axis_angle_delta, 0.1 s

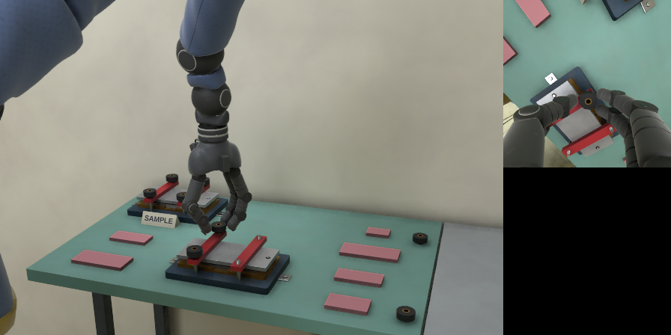R 659 62 877, 1 0 -100, 99 -17 1, 31, tips 0 -27 176, 15 26 178, -15 26 178. Base. Camera -56 -875 1376, 62 72 -31, 75 -66 -2

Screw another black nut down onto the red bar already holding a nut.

position: 0.0 0.0 0.0; rotation: -0.19 0.02 -0.98 0.2; gripper: 2.4; thumb: 0.0 0.5 0.0; index: 0.0 -0.5 0.0; middle: 0.0 -0.4 0.0
base: 0.0 0.0 0.0
